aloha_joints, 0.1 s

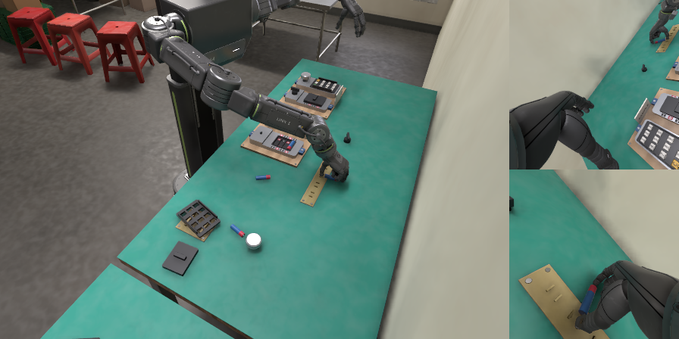R joints 84 6 -113 50 89 -38 22, 657 0 16, -9 -5 -100, 87 48 -10, 38, tips 12 4 105, 13 74 106, 5 36 62, -8 33 55, -18 33 50. L joints -63 64 91 126 89 -81 10, 328 465 264, 0 0 -100, -100 0 0, 81, tips 13 10 103, 18 -89 104, 3 -90 105, -11 -90 102, -24 -88 86. Torso joints 694. Base. Camera 985 -664 763, -50 48 -72, 69 73 0
[-1.100, 1.110, 1.596, 2.206, 1.555, -1.419, 0.177, 1.00, 0.013, 0.010, 0.103, 0.018, -0.089, 0.104, 0.003, -0.090, 0.105, -0.011, -0.090, 0.102, -0.024, -0.088, 0.086, 1.460, 0.106, -1.975, 0.877, 1.546, -0.658, 0.385, 0.47, 0.012, 0.004, 0.105, 0.013, 0.074, 0.106, 0.005, 0.036, 0.062, -0.008, 0.033, 0.055, -0.018, 0.033, 0.050, 0.694, 0.000, 0.000, 0.000]

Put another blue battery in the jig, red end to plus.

[-1.100, 1.111, 1.596, 2.206, 1.555, -1.419, 0.177, 1.00, 0.013, 0.010, 0.103, 0.018, -0.089, 0.104, 0.003, -0.090, 0.105, -0.011, -0.090, 0.102, -0.024, -0.088, 0.086, 1.460, 0.106, -1.975, 0.875, 1.547, -0.658, 0.384, 0.38, 0.013, 0.008, 0.105, 0.013, 0.066, 0.106, 0.005, 0.037, 0.062, -0.008, 0.034, 0.055, -0.018, 0.033, 0.049, 0.694, 0.000, 0.000, 0.000]
